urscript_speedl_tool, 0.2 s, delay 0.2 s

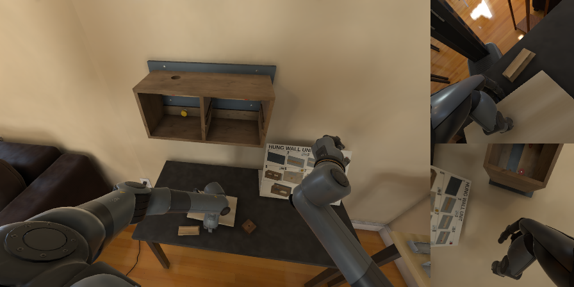R 383 388 394, 89 32 31, -27 -17 95, 24, tips 17 18 123, 26 74 125, 6 44 75, -13 40 66. L -22 857 411, 9 89 45, 18 -46 87, 39, tips 17 -17 124, 26 -73 125, 6 -73 125, -13 -40 67. Base. Head 23 42. Camera 884, 0 66 75, 100 0 0

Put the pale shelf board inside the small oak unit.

speedl(in_tool([0.000, 0.000, 0.000, 0.00, 0.00, 0.00]), a=5) # right
rq_move(191) # right
set_thumb([0.000, 0.000, 0.000]) # right
set_index([0.000, 0.000, 0.000]) # right
set_middle([0.000, 0.000, 0.000]) # right
set_ring([0.000, 0.000, 0.000]) # right
speedl(in_tool([-0.003, 0.007, 0.007, -0.31, 0.03, 0.01]), a=5) # left
rq_move(175) # left
set_thumb([-0.001, 0.019, 0.000]) # left
set_index([0.003, -0.009, -0.005]) # left
set_middle([0.000, 0.013, 0.000]) # left
set_ring([0.000, 0.000, 0.000]) # left
set_base([0.000, 0.000, 0.00])
set_head([0.00, 0.00])
